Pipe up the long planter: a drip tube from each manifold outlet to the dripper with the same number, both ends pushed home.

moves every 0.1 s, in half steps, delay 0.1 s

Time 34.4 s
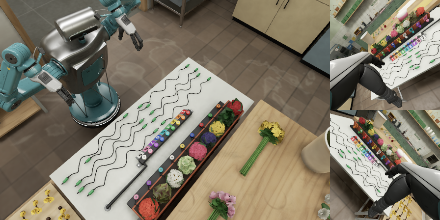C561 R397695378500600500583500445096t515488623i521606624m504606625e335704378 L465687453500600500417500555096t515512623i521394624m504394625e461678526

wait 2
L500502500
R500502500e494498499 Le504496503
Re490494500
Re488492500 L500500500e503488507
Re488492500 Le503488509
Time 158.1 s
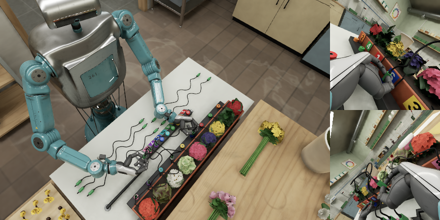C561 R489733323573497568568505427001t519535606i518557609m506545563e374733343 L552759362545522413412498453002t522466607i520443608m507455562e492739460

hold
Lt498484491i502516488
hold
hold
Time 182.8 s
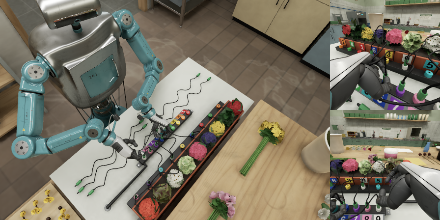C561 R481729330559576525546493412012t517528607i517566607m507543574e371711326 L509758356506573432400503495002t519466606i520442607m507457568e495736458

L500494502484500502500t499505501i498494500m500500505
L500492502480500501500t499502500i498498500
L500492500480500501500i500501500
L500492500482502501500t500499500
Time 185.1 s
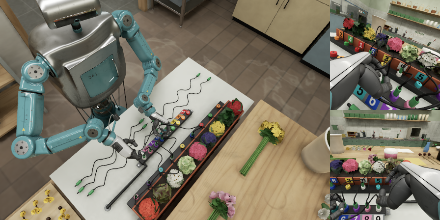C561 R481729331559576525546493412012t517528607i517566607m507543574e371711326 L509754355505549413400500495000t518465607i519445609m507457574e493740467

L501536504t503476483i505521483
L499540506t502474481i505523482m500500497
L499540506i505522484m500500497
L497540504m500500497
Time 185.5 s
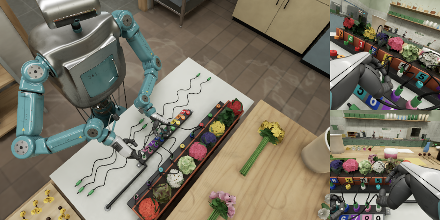C561 R481729331559576525546493412012t517528607i517566607m507543574e371711326 L510756355505549413400501495000t521465607i520447606m507457571e493740467

Lm500500497
hold
Lt500474481m500500497
hold
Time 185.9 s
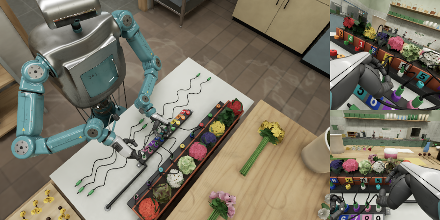C561 R481729331559576525546493412012t517528607i517566607m507543574e371711326 L510757355505549413400501495000t522464607i519447605m507457567e493741467

L495532503m500500497
L496522501
L498510502
L498500500m500499498
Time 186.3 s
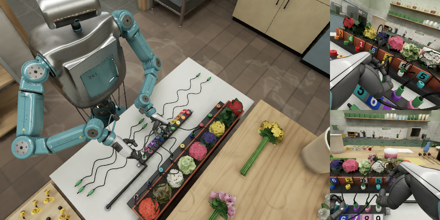C561 R481729331559576525546493412012t517528607i517566607m507543574e371711326 L510756355505549413400501495000t521464607i519447606m507457564e493741467

L498494498
L498492498i505523483
Lt501473479m500499500
hold
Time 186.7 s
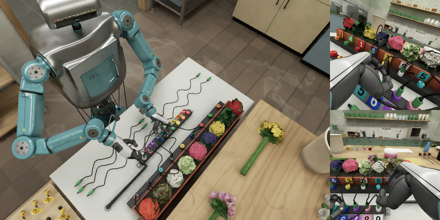C561 R481729330559576525546493412012t517528607i517566607m507543574e371711326 L510756355505551414400500495000t521465608i519448606m507456563e493741467

Lt501471477i505522483
hold
R496500499500500502500 Lt502472478
R482502499495500505500 Lt500479486i503513490m500500502
R466502497490498513500 L500498500t499494494i500497498m500501506
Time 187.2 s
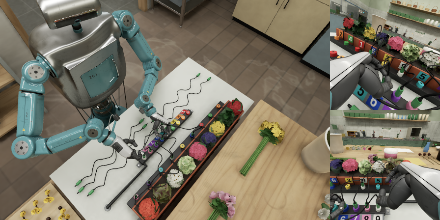C561 R481729330559577525546493412012t517528607i517566607m507543574e371711326 L510756355505550414400500495000t520465609i519449607m507455563e493741467

R444506493485496520500 Lt497506498i498487501m500503508
R429508491482494528500 L502494502t498508499i498485502m499501508
R423510488479492531500 L501480508t498510501i498487502e512492502
R425510486477492531500 L500460514t499505500i499495501m500499503e517488505
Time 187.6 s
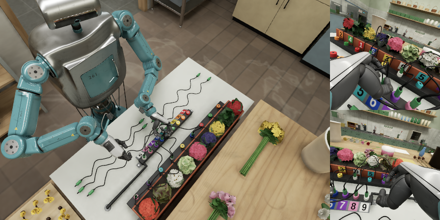C561 R467731328545588516550490414012t517528607i517566607m507543574e365707324 L510754356504550414400500495008t518470607i518436607m506457572e493740467

R428512483477492531500 L499436520t500501499i499500500m500500502e521486505
R430516479479492533500 L498420528504500499500i500501500e525484506
R433518475479494533500 L486420536510506498500i500501500m500500501e528482504
R435518474477494531500 L474434540517512495500t500499500i500501500e527480506
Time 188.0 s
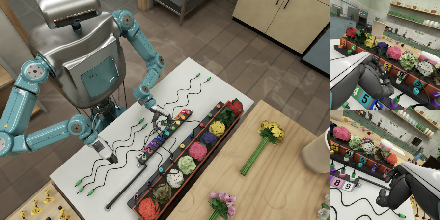C561 R451734324523597503558489419012t517528607i517566607m507543574e356700323 L509740361504552415400501495012t517472606i517434608m506457574e498737468

R438520472477492531500 L463462541524516492500e525482506
R440520470477492533500 L460486538528518490500e522484503
R442522471477492533500 L463502533530520490500
R442522469477494531500 L467506529530520488500
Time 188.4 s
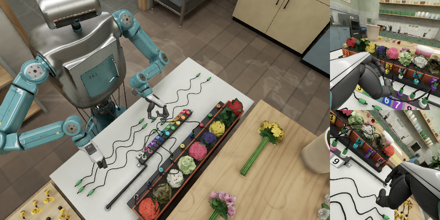C561 R437738317500599486565490425012t517528607i517566607m507543574e350696324 L501733370498566425401507508011t517472606i517434608m506457574e503734469

R440522468477494531500 L467510527532520489500
R440524468477494531500 L470512524532520491500
R442524469477492533500 L473514520530520490500
R442528469477492533500 L475516520530520490500
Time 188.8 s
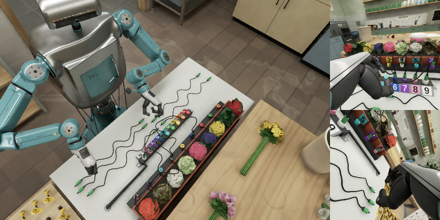C561 R423743310479593469570492429012t517528607i517566607m507543574e345694325 L494736376494582442404511525011t517472606i517434608m506457574e506731468

R442536471477494531500 L475518520532520491500e511482483
R444546471477494529500 L475518518532520491500e511482479
R453560477482494524500 L475520516530520490500e507486479
R466570483487496518500 L477524515530520490500e503490480
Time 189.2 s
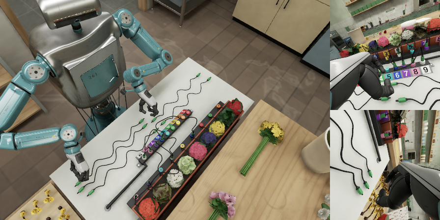C561 R411751303462580453575498434012t517528607i517566607m507543574e341694327 L489740381494593463409510541011t517472606i517434608m506457574e508728465

R479566489492498511500 L479526515530518490500e501490480
R491554495 L477532515530518490500
R498530500 L477540515530520490500
R500510502500500500500 L479548515530520490500
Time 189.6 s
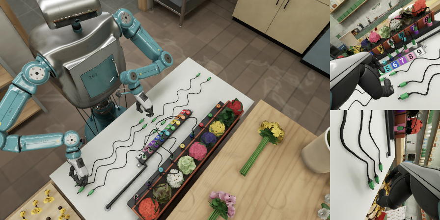C561 R406763301457574449576500435012t517528607i517566607m507543574e342699328 L484747385498599485417506555011t517472606i517434608m506457574e508726461

L481560515526516492500
L484566512521514493500
L489562506513508496500
L495550503507504497500
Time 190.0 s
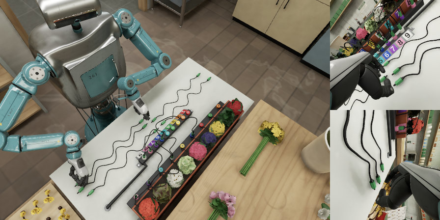C561 R407764301457574449576500435012t517528607i517566607m507543574e342699328 L481760389503600503424500565011t517472606i517434608m506457574e506727459

L498530502
hold
hold
R500502498 L500500498
R500510498495500495500 L499508496495498495500e500498498
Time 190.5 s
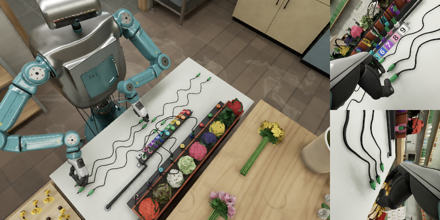C561 R407764301457574449576500435012t517528607i517566607m507543574e342699328 L480765389504600504425500566011t517472606i517434608m506457574e505729460

R500520500491500491500 L493518493489498490500
R499530504490498488500 L489526490488498488500
R497534504490498488500 L489530492489498490500
R493526505 L490524500493498495500
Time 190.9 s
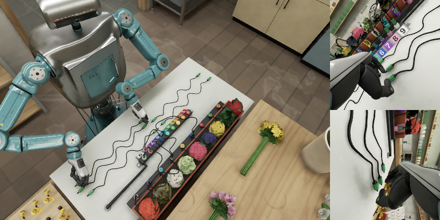C561 R407768301461574445576492436012t517528607i517566607m507543574e342701329 L479769387510600499424508565011t517472606i517434608m506457574e503730460

R491516509 L489516506
R493510507505500505500e505496497 L491510507503500505500
R495512505509500509500 L493510505511500510500
R498512502510500512500 L497510504512500512500
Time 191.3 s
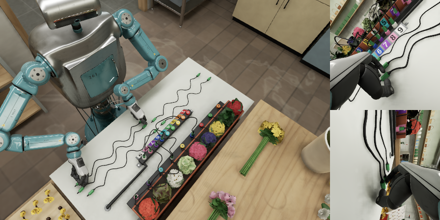C561 R405772302463574444576490436012t517528607i517566607m507543574e342703329 L477772388511599497424511564011t517472606i517434608m506457574e501733461

R500512502510500512500 L498508502510500512500
R500506500507500507500
L500502500502500502500
Rt501500500
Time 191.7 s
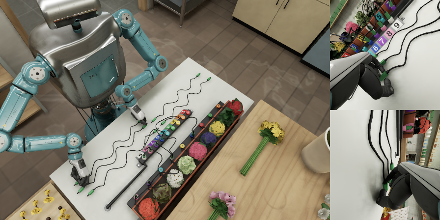C561 R405773303457574448577499436011t516528606i517566607m507543574e343703329 L477774389504600503423501564011t517472606i517434608m506457574e501733461

hold
Rt502500500
Rt501502501i500498501 Lt500498500i500503500
R500504500500500502500t501505501i500496501 Lt500496500i500505500
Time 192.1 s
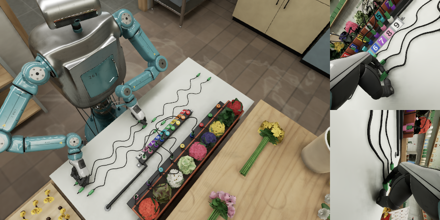C561 R405774303457574449577500436011t517528606i517566607m507543574e343703329 L477774389503600504423500564011t517472606i517434608m506457574e501733461

Rt501505500
Ri501495500 Lt500497500i500505500
R496506501i501494500 Lt500498500i501505500
Lt500498500i501505500
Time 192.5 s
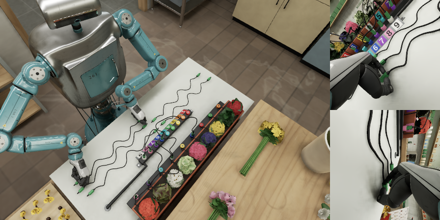C561 R405773302457574448577500436006t517533606i518563608m507543574e344703329 L477774389503600504423500564005t517468607i518439608m506457574e501733461

Rt500501500i501495500 Lt501500498i501503498
Rt500500499i500497498 Lt501493495i501508494m500500497
Rt501507496i502492495m500500498 Lt502486492i503513491
Rt502513493i503487492m500500497 Lt502485492i503513492m500500497
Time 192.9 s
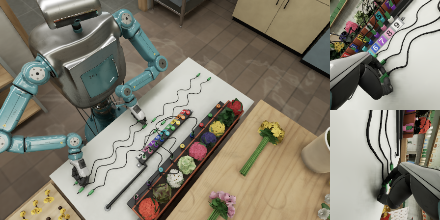C561 R405773302457574448577500436003t517533606i518560608m507543574e343703329 L477774389503600504423500564003t518468606i519442607m506457574e501733461

Rt502514492i503486492m500500497 Lt502484493i503514493m500500497
Rt502515493i502485493m500500497 Lm500500497
R498502502m500500497 L500498498i503515492m500500497
R498492500m500500497 L500490500t501485491m500500497
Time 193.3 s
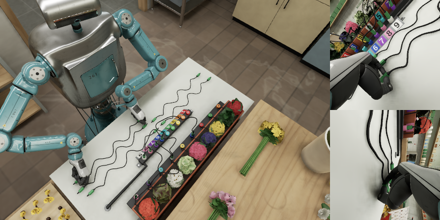C561 R405774303457574449577500436001t518535605i519558606m507544570e343703329 L477774389503600504423500564001t518466606i518443607m506456570e501733461

R498482500t502514492m500500497 L500480500
R500474500t501513493i502488493m500500497 L500474500t502485491i503515490m500500497
R500470500t500509495i501491495m500500497 L500472500
R500472498t500505497i500494497m500500497 L500472500m500500497e508488489
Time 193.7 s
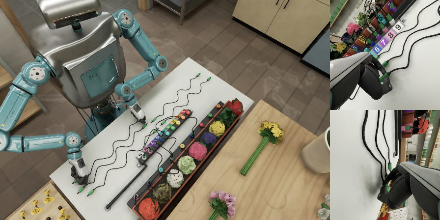C561 R405770303457574449577500436000t518535605i519558607m507544567e342701328 L477771389503600504423500564001t518465606i519443608m506456566e502732460

R500476500i501494497m500500497 L500474500
R500484500m500501498 L500484500
Lm500499499
hold
